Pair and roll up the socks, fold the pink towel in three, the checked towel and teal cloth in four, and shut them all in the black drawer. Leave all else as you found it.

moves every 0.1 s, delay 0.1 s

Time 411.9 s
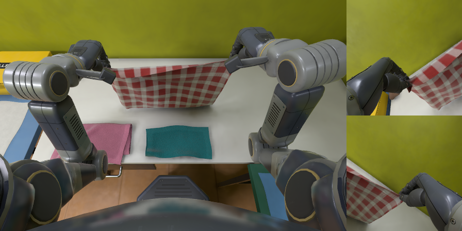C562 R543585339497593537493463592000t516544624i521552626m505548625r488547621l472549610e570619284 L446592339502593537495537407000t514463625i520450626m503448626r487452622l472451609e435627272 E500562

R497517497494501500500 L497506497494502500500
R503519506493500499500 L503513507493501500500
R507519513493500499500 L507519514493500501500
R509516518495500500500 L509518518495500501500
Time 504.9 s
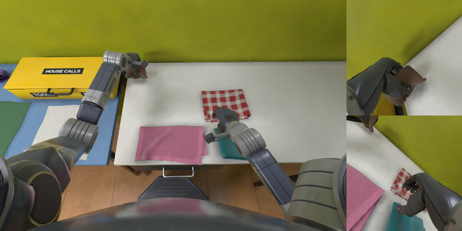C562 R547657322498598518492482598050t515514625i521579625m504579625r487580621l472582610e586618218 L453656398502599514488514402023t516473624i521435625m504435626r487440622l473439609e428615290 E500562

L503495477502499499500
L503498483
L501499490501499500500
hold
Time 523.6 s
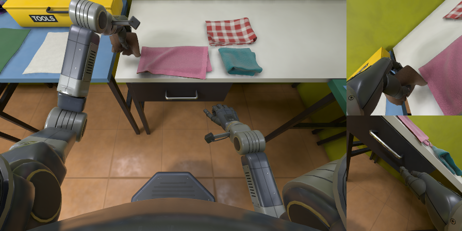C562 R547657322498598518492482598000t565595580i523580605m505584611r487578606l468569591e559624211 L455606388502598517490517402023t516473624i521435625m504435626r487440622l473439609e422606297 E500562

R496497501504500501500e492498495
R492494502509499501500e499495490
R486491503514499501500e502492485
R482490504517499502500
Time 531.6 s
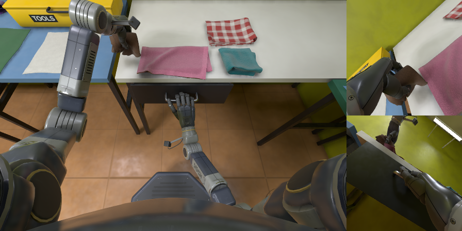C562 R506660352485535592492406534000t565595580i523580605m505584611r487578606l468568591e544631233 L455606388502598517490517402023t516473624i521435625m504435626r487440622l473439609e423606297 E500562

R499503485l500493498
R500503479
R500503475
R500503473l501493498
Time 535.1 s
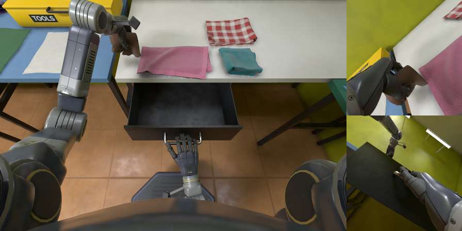C562 R506660301485535592493406534000t565595580i523580605m505584611r487578606l468569591e536612196 L455606388502598517490517402023t516473624i521435625m504435626r487440622l473439609e423606297 E500562

R501503484l501494498
R501503487
hold
hold
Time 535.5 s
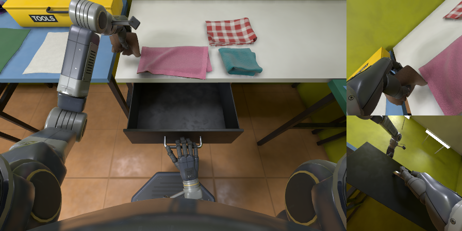C562 R506660299485535592493406534000t565595580i523580605m505584611r487578606l468569591e537611195 L455606388502598517490517402023t516473624i521435625m504435626r487440622l473439609e423606297 E500562

hold
R501503489
R501503485
R501504483
R501504484
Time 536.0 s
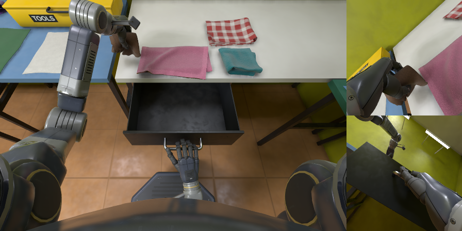C562 R506660296485535592493406534000t565595580i523580605m505584611r487578606l468569591e537610194 L455606388502598517490517402023t516473624i521435625m504435626r487440622l473439609e423606297 E500562

R501503487
hold
hold
hold
R501504489
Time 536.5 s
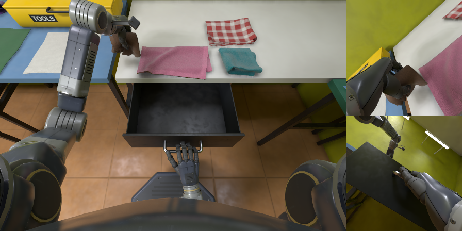C562 R506660294485535592493406534000t565595580i523580605m505584611r487578606l468569591e537609193 L455606388502598517490517402023t516473624i521435625m504435626r487440622l473439609e423606297 E500562

R501504485
R501504483
R501503484
R501503487
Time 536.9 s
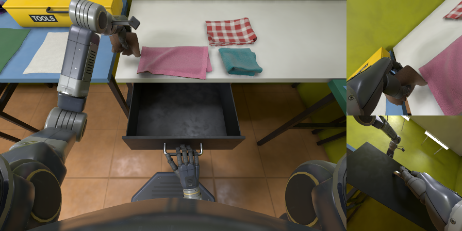C562 R506660291485535592493406534000t565595580i523580605m505584611r487578606l468569591e537608192 L455606388502598517490517402023t516473624i521435625m504435626r487440622l473439609e423606297 E500562

hold
hold
hold
R501504489
R501504485
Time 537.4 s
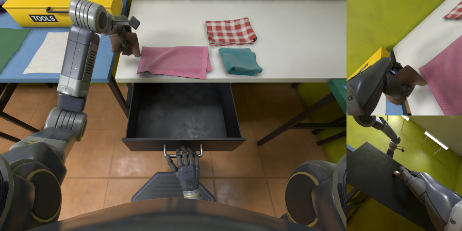C562 R506660290485535592493406534000t565595580i523580605m505584611r487578606l468569591e537608191 L455606388502598517490517402023t516473624i521435625m504435626r487440622l473439609e423606297 E500562

R501503483e506500498
R501503483e508501499
R501504487
hold
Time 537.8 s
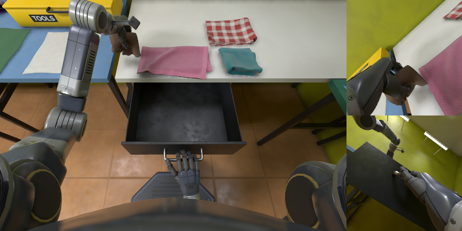C562 R506660286485535592493406534000t565595580i523580605m505584611r487578606l468569591e540607190 L455606388502598517490517402023t516473624i521435625m504435626r487440622l473439609e422606297 E500562

hold
hold
Re505504502
Re512506503
R501503493e514507504
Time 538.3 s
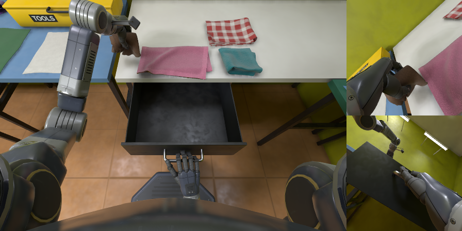C562 R506660286485535592493406534000t565595580i523580605m505584611r487578606l468569591e543608190 L455606388502598517490517402023t516473624i521435625m504435626r487440622l473439609e423606297 E500562

R501503490e511505504
R501504486e508503502
R501504483e506501501
R501503483e505501500
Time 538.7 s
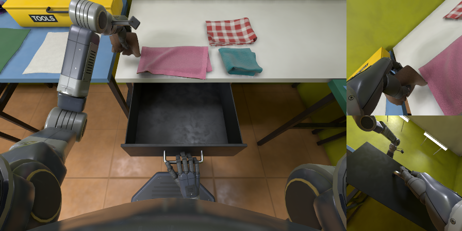C562 R506660283485535592493406534000t565595580i523580605m505584611r487578606l468569591e548608190 L455606388502598517490517402023t516473624i521435625m504435626r487440622l473439609e423606297 E500562

R501503486
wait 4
R501504493
hold
hold
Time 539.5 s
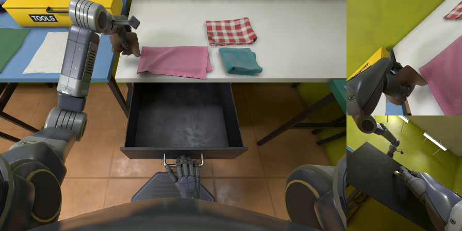C562 R506659282485535592493406534000t565595580i523580605m505584611r487578606l468569591e549608190 L455606388502598517490517402023t516473624i521435625m504435626r487440622l473439609e423606297 E500562

Re504504504
Re514508508
Re520510511
Re521511514
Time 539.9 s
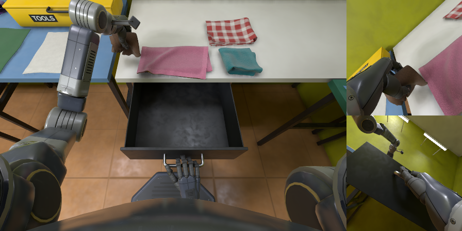C562 R506660281485535592493406535000t565595580i523580605m505584611r487578606l468569591e555610192 L455606388502598517490517402023t516473624i521435625m504435626r487440622l473439609e423606297 E500562

Re521512516
Rl501494497e519512517 L500499499
R501504496e512509513
R501503499l501494498e503506508
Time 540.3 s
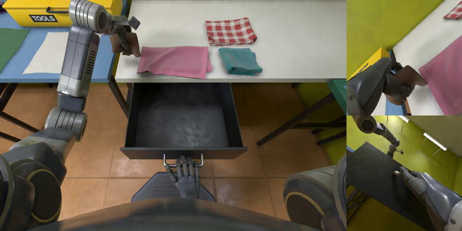C562 R506660281485535592493406535000t565595580i523580605m505584611r487578606l468569590e563613197 L455606388502598517490517402023t516473624i521435625m504435626r487440622l473439609e422606297 E500562

R501503505
R501503511
R501497511
R502490510l500499500
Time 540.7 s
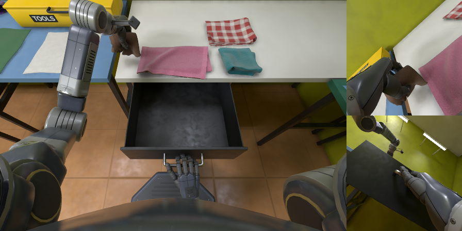C562 R506659285485534593494406533000t565596579i523580605m505582610r487578606l469564589e564615200 L454605388502598517490518402023t516473624i521435625m504435626r487440622l473439609e422606298 E500562

R502485508l500501501
R502482506m500506502l500504502
R502481503498500500500m500507503l499505502
R502481499496500500500m500508503
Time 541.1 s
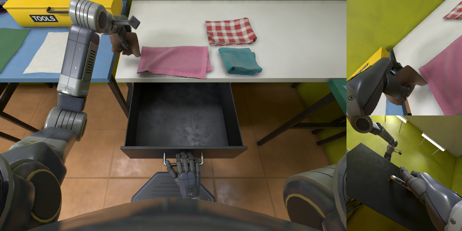C562 R506654285486533593495406533000t564595580i523580605m505579609r487578606l469566590e565613198 L455606388502598517490517402023t516473624i521435625m504435626r487440622l473439609e422606298 E500562

R502482496494500499500m499509503
R501484494493500499500
R501485492493500499500m499505501
R501487491494500499500m500502500
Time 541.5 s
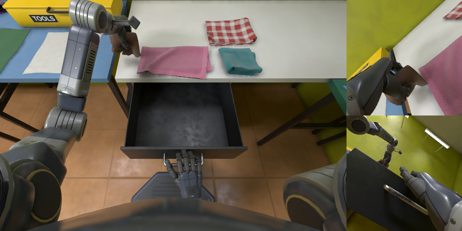C562 R506647282486541590494409541000t564595580i523580605m504587613r487578606l468569591e567607191 L455606388502598517490517402023t516473624i521435625m504435626r487440622l473439609e422606298 E500562

R501490492496500499500m500497499e508489493
R501493494e509495499
R501497497499499500500m500497499e507498501
R501499499e503499501
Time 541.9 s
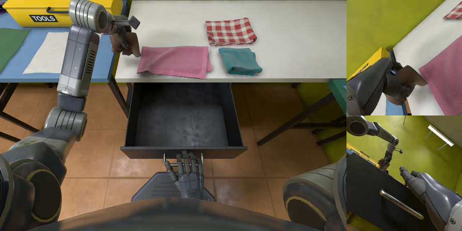C562 R506643280486547587493412546000t564595580i523580605m504585612r487578606l468569591e571601188 L455606388502598517490517402023t516473624i521435625m504435626r487440622l473439609e422606298 E500562

Re501500500
hold
hold
hold
hold
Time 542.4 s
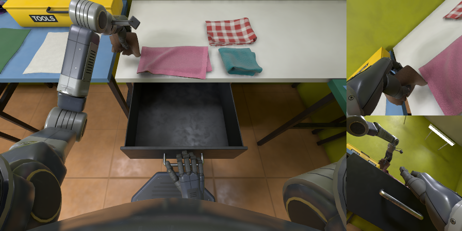C562 R506643280486547587493412546000t564595580i523580605m504585611r487578606l468569591e571601188 L455606388502598517490517402023t516473624i521435625m504435626r487440622l473439609e422606298 E500562

R500498499
R500496499e500496500 L500500499e501498498
R500493499e500493501 Le501496496
R500491500e499491501 Le501495495
R500489499e499489500 Le501494495
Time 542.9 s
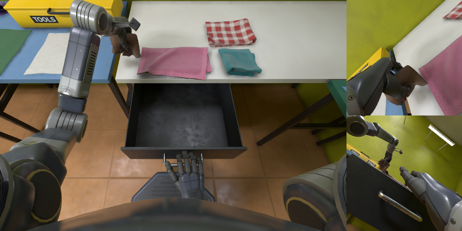C562 R506643279486547587493412546000t564595580i523580605m504585611r487578606l468569591e571601188 L455608388502598517490517402023t516473624i521435625m504435626r487440622l473439609e423607297 E500562

R500486499e500486500 Le501493494
R501484499e500484500 Le502492493
R501483499e500483500 Le502491492
R500482499e500482500 Le502490491
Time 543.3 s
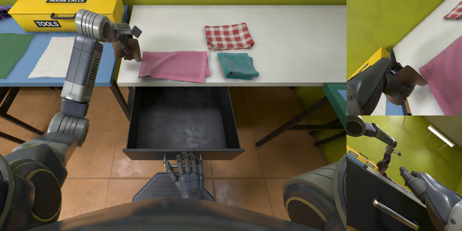C562 R506643279486547587493412546000t564595580i523580605m504585611r487578606l468569591e571600188 L454614388502598517490517402023t516473624i521435625m504435626r487440622l473439609e423610293 E500562

R500480500e500481500 Le502488491
R500479500e500480500 Le502488491
R500479499e500480500 Le502488491
R500478499e500479500 L501500499e503488491
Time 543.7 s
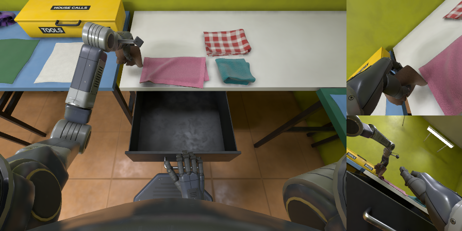C562 R506643280486547587493412546000t564595580i523580605m504585611r487578606l468569591e571601188 L454622388502598517490517402023t516473624i521435625m504435626r487440622l473439609e424613291 E500562

R501478499e500479500 Le503487492
R501479499e500480500 Le503486492
R500479499e500480500 Le502486492
R500480500e500481500 Le502486492
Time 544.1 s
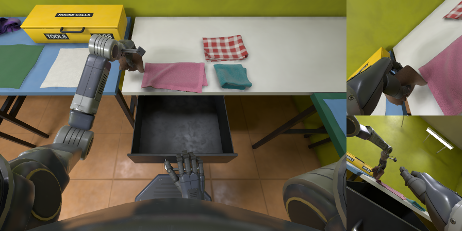C562 R506642279486547587493412546000t564595580i523580605m504585611r487578606l468569591e571600188 L455632388502599517490517402023t516473624i521435625m504435626r487440622l473439609e425616286 E500562

R500481500e499481501 Le503486493
R500483499e499482501 Le503485493
R500485499e499484501 Le502486494
R500487499e500486501 L500499499e502489495
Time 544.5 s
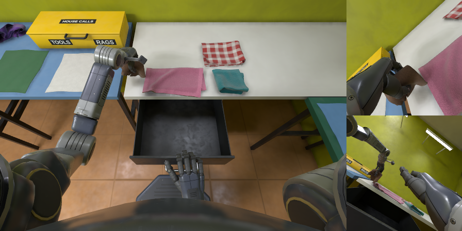C562 R506643280486547587493412546000t564595580i523580605m504585611r487578606l468569591e571601188 L455641388502598517490517402023t516473624i521435625m504435626r487440622l473439609e426619283 E500562

R501489499e500489500 Le501491497
R500491499e500491500 Le501493498
R500494499e500494500
R500496499e500497500
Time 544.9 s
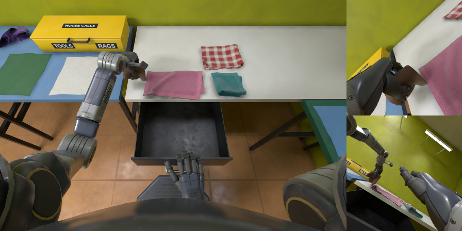C562 R506644280486547587493412546000t564595580i523580605m504585611r487578606l468569591e571601188 L455646388502598517490517402023t516473624i521435625m504435626r487440622l473439609e427620282 E500562

Re500499500
hold
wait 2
Rt504496503i500502504 L500498499
Rt512474517i499508513m500503504r500502503l500501501
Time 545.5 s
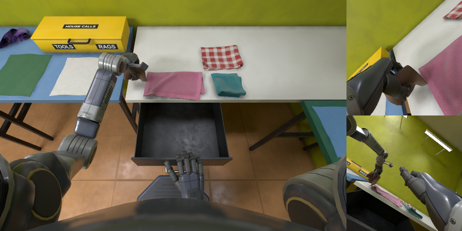C562 R506644280486547587493412546000t565595580i523580605m504585611r487578606l468569591e571602188 L455646388502598517490517402023t516473624i521435625m504435626r487440622l473439609e427620282 E500562

Rt503443535i499517518m500511509r500509510l501507508
Rt472418540i499523512m500517512r501519514l503521514
Rt446424527i499512506m500516509r501523511l503530510
Rt451452510r501514505l502527500
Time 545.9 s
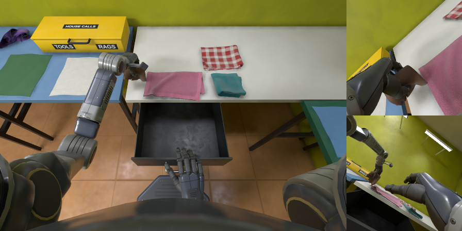C562 R506644280486547587493412546074t546514625i522605624m504603624r487599621l470592606e571602188 L455646388502598517490517402023t516473624i521435625m504435626r487440622l473439609e427620282 E500562

Rt474473498i499501500m500504501l502512497
Rt490488497r500503500l501503498
Rt494494498
Rt495498499
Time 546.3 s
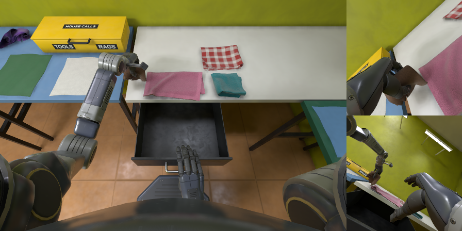C562 R506643280486547587493412546096t518488623i521606624m504606625r487606622l472604602e571601188 L455646388502598517490517402023t516473624i521435625m504435626r487440622l473439609e427620282 E500562

Rl501499501
R502500502t499508501i500487501m500491500r500491500l500495503 L502497496
R506499507498501500500t500516501i500483501m500488500r500488500l500492505 L504493490501500500500
R510499513497501499500t500515501i500486501m500488500r500488500 L507489481502500500500
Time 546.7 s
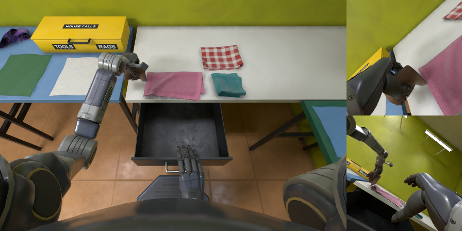C562 R507643281487548587493412547085t515496624i521594625m504598625r487598622l472599605e571601188 L455645386502598518490518402023t516473624i521435625m504435626r487440622l473439609e427621281 E500562

R514499520496501499500t500512500i500487500m500488500r500488500l500495503 L510485472502501500500
R516499524495501499500t500513500i500487500m500488500r500488500l501493503 L513487466502501500500
R517498524496501499500t500512500m500488500r500488500l501491503 L515493464
R517499523496501500500t500505500m500490500r500495500l500488501 L517499462501500500500
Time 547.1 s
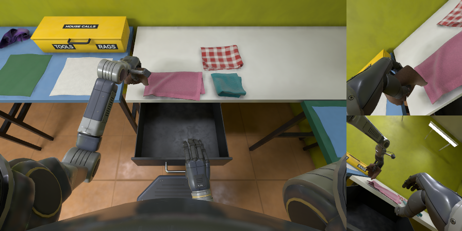C562 R514644291489554584492416553053t515513624i521578625m504583625r487583622l473590609e572601188 L461640373502598521490521403023t516473624i521435625m504435626r487440622l473439609e431627270 E500562

R516500524496501500500t500503500m500495500r500495500l500489500 L519502459501500500500
R515500523497500500500t500501500i500498500m499500500r500496500l500495499 L520503458501500500500
R515500522497500499500t500511498i500493499m500498499l500498500 L519504459501500500500
R515500522497500499500t500502500i500499500m500499500e501507506 L518505464501500500500
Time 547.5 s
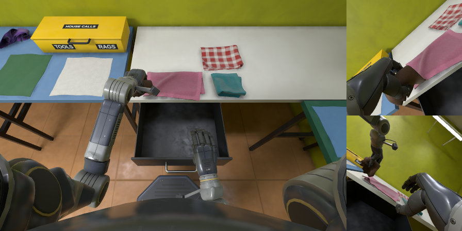C562 R520644300489558581492418557047t515516624i521576625m504579625r488578622l473580609e572602189 L468641358502597523490523403023t516473624i521435625m504435626r487440622l473439609e437631257 E500562

R514500522497500500500t500510499i500496500m500495500e500508506 L515506470
R513500522496500500500t500496501i500504501m500499501e497508506 L512510477501501500500
R512500521496501499500e494508506 L508516483502501500500
R511501520496501499500e493509506 L505525488502500500500
